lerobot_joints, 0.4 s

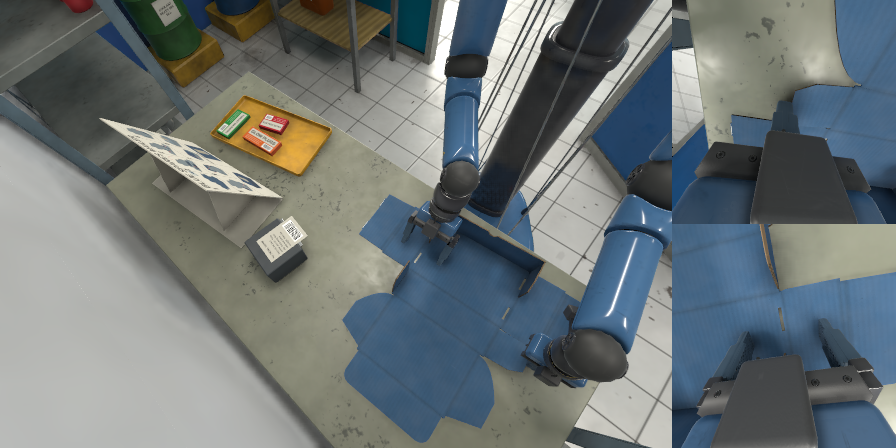R joints -24 -4 98 -12 -71 29, 476 -83 19, 44 -2 -90, -5 -100 0, 94. L joints 2 25 64 -2 -89 -4, 582 240 24, 0 3 -100, -4 -100 -3, 0. Torso joints 785. Base. Camera 791 -15 820, -28 -34 -90, -57 81 -13
{"right_j1.pos": -24.4, "right_j2.pos": -4.2, "right_j3.pos": 98.0, "right_j4.pos": -12.1, "right_j5.pos": -70.8, "right_j6.pos": 28.9, "right_grip.pos": 100, "left_j1.pos": 2.0, "left_j2.pos": 25.1, "left_j3.pos": 64.2, "left_j4.pos": -1.6, "left_j5.pos": -89.4, "left_j6.pos": -4.0, "left_grip.pos": 0, "t1.pos": 785.4, "forward.pos": 0.0, "left.pos": 0.0, "turn_left.pos": 0.0}

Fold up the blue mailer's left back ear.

{"right_j1.pos": -24.3, "right_j2.pos": -4.3, "right_j3.pos": 95.4, "right_j4.pos": -12.4, "right_j5.pos": -68.0, "right_j6.pos": 29.6, "right_grip.pos": 100, "left_j1.pos": 3.0, "left_j2.pos": 25.4, "left_j3.pos": 69.2, "left_j4.pos": 5.1, "left_j5.pos": -95.3, "left_j6.pos": -4.8, "left_grip.pos": 1, "t1.pos": 784.2, "forward.pos": 0.0, "left.pos": -0.2, "turn_left.pos": 0.0}
